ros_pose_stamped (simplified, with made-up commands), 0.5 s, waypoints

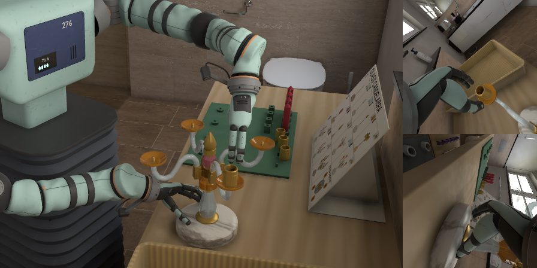R 468 34 36, 80 14 -59, -12 99 8, 79, tips 2 -5 103, 13 88 104, 3 85 105. L 604 -29 286, -4 0 -100, -56 83 2, 43, tips 13 -12 104, 20 -67 105, 5 -67 105. Base. Camera 1036 -834 818, -47 74 -48, 84 55 2
right_pose: {position: {x: 0.4684, y: 0.0340, z: 0.0359}, orientation: {x: -0.034, y: 0.890, z: 0.061, w: 0.451}}
right_gripper: {position: 0.0793}
right_thumb: {thumb_x: 0.0023, thumb_y: -0.0054, thumb_z: 0.1034}
right_index: {index_x: 0.0129, index_y: 0.0883, index_z: 0.1038}
right_middle: {middle_x: 0.0027, middle_y: 0.0847, middle_z: 0.1055}
left_pose: {position: {x: 0.6040, y: -0.0293, z: 0.2864}, orientation: {x: 0.295, y: -0.955, z: -0.004, w: 0.019}}
left_gripper: {position: 0.0426}
left_thumb: {thumb_x: 0.0130, thumb_y: -0.0117, thumb_z: 0.1044}
left_index: {index_x: 0.0199, index_y: -0.0668, index_z: 0.1053}
left_middle: {middle_x: 0.0053, middle_y: -0.0671, middle_z: 0.1051}
base: {forward: 0.0000, left: 0.0000, turn_left: 0.000}

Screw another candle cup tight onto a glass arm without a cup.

right_pose: {position: {x: 0.4693, y: 0.0334, z: 0.0292}, orientation: {x: -0.034, y: 0.892, z: 0.058, w: 0.447}}
right_gripper: {position: 0.0784}
right_thumb: {thumb_x: 0.0125, thumb_y: -0.0062, thumb_z: 0.1045}
right_index: {index_x: 0.0178, index_y: 0.0855, index_z: 0.1051}
right_middle: {middle_x: 0.0031, middle_y: 0.0844, middle_z: 0.1054}
left_pose: {position: {x: 0.5733, y: 0.1556, z: 0.2952}, orientation: {x: 0.540, y: -0.841, z: 0.001, w: 0.015}}
left_gripper: {position: 0.0438}
left_thumb: {thumb_x: 0.0130, thumb_y: -0.0109, thumb_z: 0.1044}
left_index: {index_x: 0.0199, index_y: -0.0675, index_z: 0.1053}
left_middle: {middle_x: 0.0058, middle_y: -0.0676, middle_z: 0.1051}
base: {forward: 0.0001, left: -0.0001, turn_left: 0.000}
